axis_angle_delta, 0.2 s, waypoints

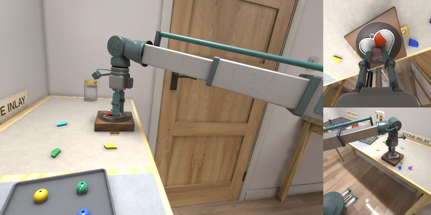R 608 -634 1017, 0 0 -100, -58 -82 0, 29. Base. Camera 751 -7 1227, -44 -85 -28, -90 43 12

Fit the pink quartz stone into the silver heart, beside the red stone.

position: 0.0 0.0 -0.3; rotation: -0.03 0.00 1.00 0.5; gripper: 2.3
base: 0.0 0.0 0.0
